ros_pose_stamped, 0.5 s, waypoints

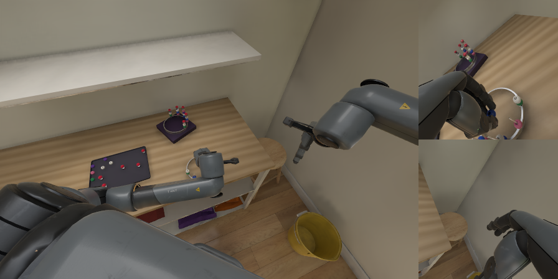R 520 -145 1073, 0 0 -100, 96 -28 0, 96, tips 17 -13 122, 29 106 123, 6 107 125, -18 107 121. L 446 170 875, 0 0 -100, -74 -67 0, 8, tips 16 -33 124, 25 -59 125, 6 -56 125, -13 -42 59. Camera 121 27 1500, 58 23 -78, 36 -93 0
right_pose: {position: {x: 0.5202, y: -0.1446, z: 1.0731}, orientation: {x: -0.799, y: -0.601, z: 0.000, w: 0.001}}
right_gripper: {position: 0.0960}
right_thumb: {thumb_x: 0.0169, thumb_y: -0.0127, thumb_z: 0.1219}
right_index: {index_x: 0.0291, index_y: 0.1060, index_z: 0.1235}
right_middle: {middle_x: 0.0056, middle_y: 0.1070, middle_z: 0.1246}
right_ring: {ring_x: -0.0180, ring_y: 0.1068, ring_z: 0.1211}
left_pose: {position: {x: 0.4458, y: 0.1699, z: 0.8749}, orientation: {x: 0.914, y: -0.405, z: 0.001, w: 0.000}}
left_gripper: {position: 0.0082}
left_thumb: {thumb_x: 0.0162, thumb_y: -0.0329, thumb_z: 0.1237}
left_index: {index_x: 0.0246, index_y: -0.0590, index_z: 0.1251}
left_middle: {middle_x: 0.0056, middle_y: -0.0562, middle_z: 0.1252}
left_ring: {ring_x: -0.0134, ring_y: -0.0420, ring_z: 0.0593}

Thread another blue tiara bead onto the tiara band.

right_pose: {position: {x: 0.5201, y: -0.1441, z: 1.0734}, orientation: {x: -0.799, y: -0.601, z: 0.000, w: 0.001}}
left_pose: {position: {x: 0.4514, y: 0.1439, z: 0.8770}, orientation: {x: 0.920, y: -0.391, z: 0.001, w: 0.000}}
left_gripper: {position: 0.0000}
left_thumb: {thumb_x: 0.0168, thumb_y: -0.0396, thumb_z: 0.1219}
left_index: {index_x: 0.0246, index_y: -0.0560, index_z: 0.1236}
left_middle: {middle_x: 0.0056, middle_y: -0.0534, middle_z: 0.1240}
left_ring: {ring_x: -0.0133, ring_y: -0.0420, ring_z: 0.0592}
